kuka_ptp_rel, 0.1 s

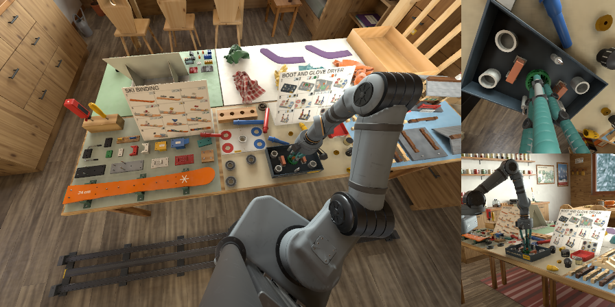R joints 14 -47 46 122 -4 13 -88, 475 131 49, 0 0 -100, 88 48 0, 21. Torso joints 814. Base. Camera -10 205 827, 35 25 -90, 58 -81 0

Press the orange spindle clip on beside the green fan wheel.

GRIP(28.5)
